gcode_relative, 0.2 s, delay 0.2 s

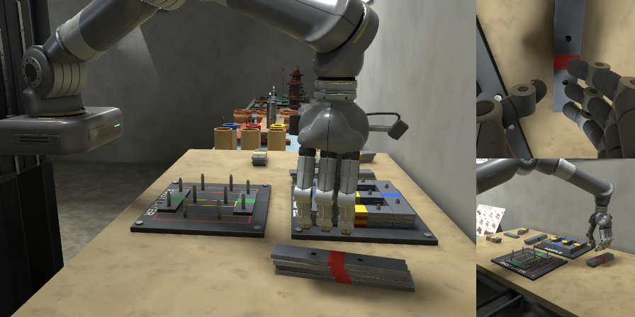R 691 -347 95, -1 0 -100, -21 -98 0, 21, tips 0 -23 176, 30 21 178, 0 21 178, -30 21 178. Base. Camera 633 -977 334, -13 96 -24, 99 13 -1

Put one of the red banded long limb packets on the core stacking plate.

G91 G1 X0.7 Y0.3 Z-1.5 A0.0 B0.0 C0.0 S20.8
